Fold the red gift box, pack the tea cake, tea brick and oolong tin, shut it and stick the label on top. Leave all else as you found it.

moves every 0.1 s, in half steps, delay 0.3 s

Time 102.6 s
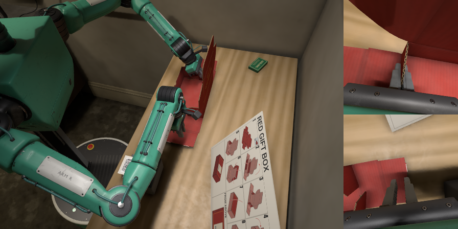C553 R495710376509600498471500404013e451665294 L527723468555582483471500404002e436640538

R499548491
R499522498
hold
hold
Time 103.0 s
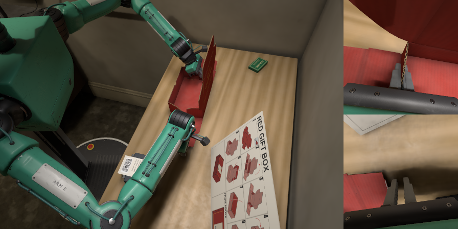C553 R496725368500600501471500404013e446670289 L527723468555582483471500404002e436640538

R505500508
R511496517
R512496519
R507494515
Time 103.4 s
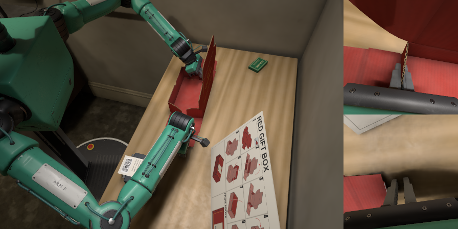C553 R496725368500600501471501404013e446670290 L527723468555582483471500404002e436640538

R503486508
R502478511500500500503
R503472512
R503468517502500499500
